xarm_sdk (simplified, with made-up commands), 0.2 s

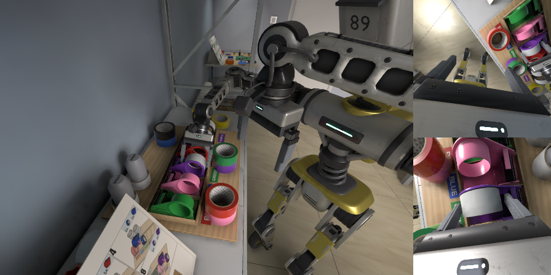R 428 -300 82, 41 39 -82, 77 -63 8, 95. L 402 -22 343, 0 0 -100, 0 -100 0, 110. Base. Camera 662 192 605, -41 -70 -59, -87 50 1
right.set_servo_cartesian([427.9, -300.5, 81.6, 174.1, -34.0, 53.7])
right.set_gripper_position(736)
left.set_servo_cartesian([402.4, -22.3, 343.4, -180.0, 0.0, 0.0])
left.set_gripper_position(850)
base.move(0.0, 0.0, 0.0)

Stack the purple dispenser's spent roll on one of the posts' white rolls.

right.set_servo_cartesian([428.0, -300.6, 76.1, 174.0, -33.9, 53.7])
left.set_servo_cartesian([402.3, -22.2, 343.4, -180.0, 0.0, 0.0])
